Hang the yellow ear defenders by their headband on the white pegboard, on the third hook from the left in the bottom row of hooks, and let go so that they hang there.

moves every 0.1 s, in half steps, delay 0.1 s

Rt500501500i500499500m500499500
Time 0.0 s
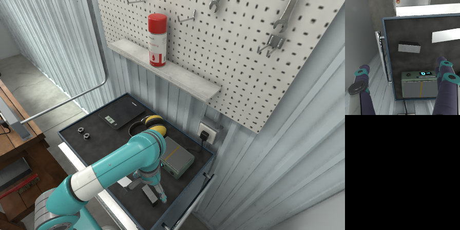C546 R490646308500600500425500566106t500437622i510562623m490562623e438621283

R499502513499504498500t500509500i500491500m500491500
R499504535501510497500t500512500i500488500m500488500
R499504558502514495500t500511500i500489500m500489500
R500506577503516492500t500509499i500490499m500490499
R499508591505518491500t500507499i500490499m500490499
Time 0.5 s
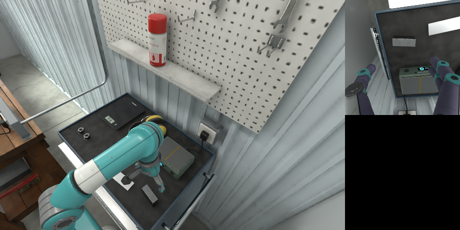C546 R490647320504600501432502573085t500449623i510549624m490549624e440622287

R498510598507518491500t500506500i500489500m500489500
R496510598507516491500t500506500i500495500m500495500
R495512597507516491500t500506500i500495500m500495500
R495514597509516490500t500502500i500499500m500499500
R493516597510516487500t500506501i500490500m500490500
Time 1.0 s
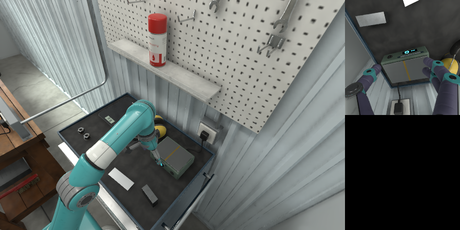C546 R489651346513599505444503583067t500458622i510539623m490539623e443628301

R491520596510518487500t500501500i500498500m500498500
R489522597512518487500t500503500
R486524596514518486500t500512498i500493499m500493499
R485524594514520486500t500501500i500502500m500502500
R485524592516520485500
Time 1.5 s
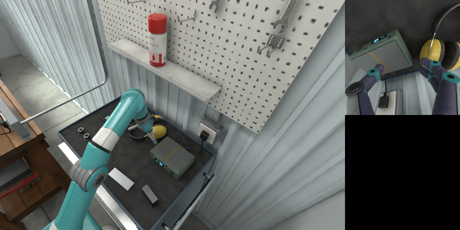C546 R486657372527596511460500592052t500466622i510533623m490533623e443638317

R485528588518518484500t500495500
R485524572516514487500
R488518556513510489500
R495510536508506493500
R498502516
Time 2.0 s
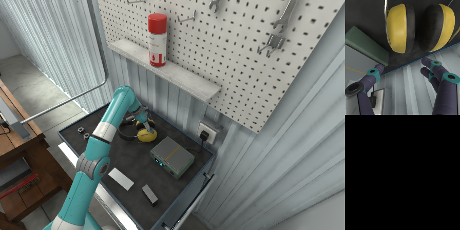C546 R483663389539590518471493596062t500461622i510537623m490537623e440646327

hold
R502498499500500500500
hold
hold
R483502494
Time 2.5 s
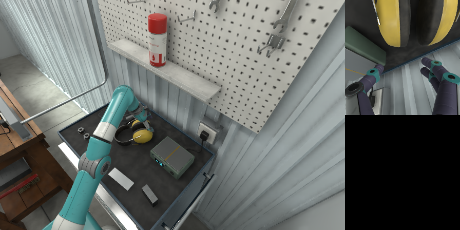C546 R483663389539590518471493596062t500461622i510537623m490537623e440648328

R463504487499500503500
R448502477500502504500
R444506477500502504500
R447514480500502504500
R461522483500500504500
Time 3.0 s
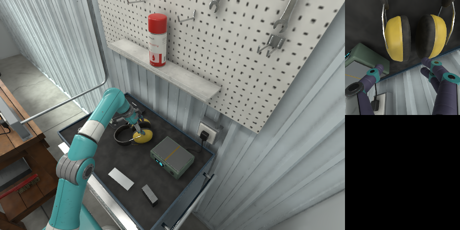C546 R470664385537591517473493596062t500461622i510537623m490537623e430632315

R484534491
R504538499499500503500
R513538501t500503500i500498500m500498500
R516538502t500508500i500494500m500494500
R516536502t500503500i500498500m500498500
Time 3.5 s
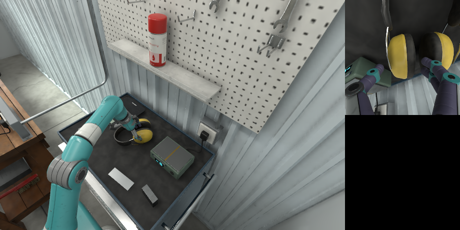C546 R470674384535592517473493596058t500463622i510536623m490536623e430630312

R515532500t500510499i500492499m500492499
R511524500t500499500i500501500m500501500
R504512500i500501500m500501500
hold
hold
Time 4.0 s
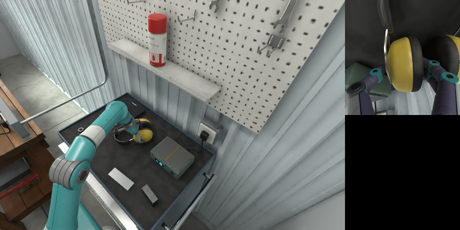C546 R473679384535592517473493596053t500466622i510534623m490534623e431630312

Rt500505500i500495500m500495500
Rt500505500
Rt500505500
Rt500501500i500499500m500499500
Rt500508499i500494499m500494499
Rt500517496i500488498m500488498
Rt500522494i500483497m500483497
hold
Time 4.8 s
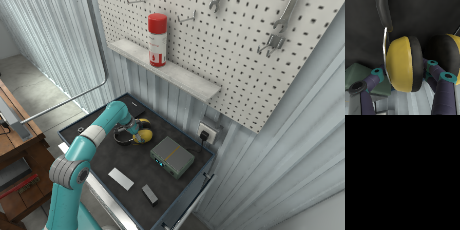C546 R473679384535592517473493596045t500470622i510530623m490530623e431630312

Rt500522494i500483496m500483496
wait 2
R500496500
R500486500e500488500
R500472500e500472500
R500460500e500460500
R500448500e500456500
R500442500e500456500
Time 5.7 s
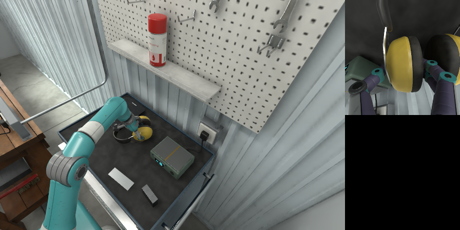C546 R473671384535592517473493596045t500470622i510530623m490530623e431623313

R499448498e499456498
R499458498e499458498
R500460500e500460500
R500458500e500460500
R500458500e500458500
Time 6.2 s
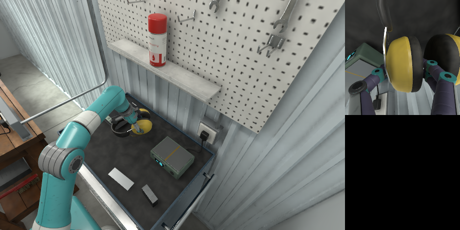C546 R473659384535592517473493596045t500470622i510530623m490530623e431612313

R500458500e500458500
R500460500e500458500
R500458500e499458498
R499458498e499458498
R499462498e499458498
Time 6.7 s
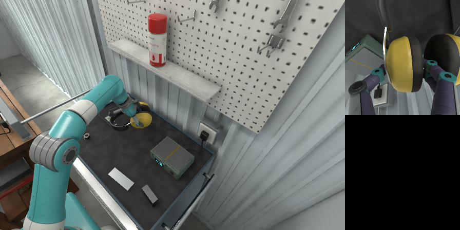C546 R473649384535592517473493596045t500470622i510530623m490530623e431603313

R500474500e499460498
R500488500
R500496500
hold
hold
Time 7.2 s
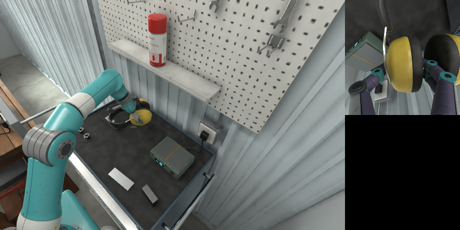C546 R473645384535592517473493596045t500470622i510530623m490530623e431596312

hold
R499486496510512505500
R495472493518524508500
R494460490526536511500
R492452486533542513500
R493448483536546514500
